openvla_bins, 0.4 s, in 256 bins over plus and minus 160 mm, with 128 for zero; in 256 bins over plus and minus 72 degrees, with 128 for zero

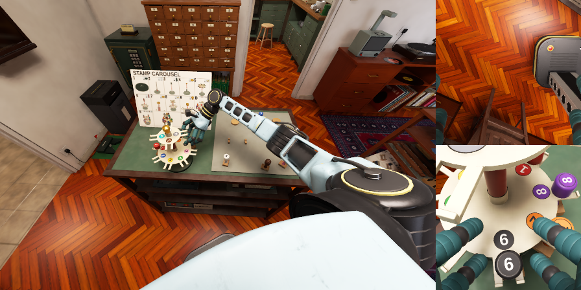R -137 -32 658, -63 69 35, -47 -70 53, 41, tips 18 -29 131, 19 29 131, -19 28 131, -19 -28 131. L -509 179 143, 0 61 79, 90 -34 27, 112, tips 19 66 131, 19 -66 131, -19 -66 131, -19 66 131. Base. Head -26 52. Camera 621, 0 -61 -79

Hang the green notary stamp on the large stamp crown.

128 128 128 128 128 128 96 128 128 128 128 128 128 128 128 128 128 128 128 128 128 128 128 128 128 255 128 128 128 128 128 128 128 128 128 128 128 128 128 128 128 128 128
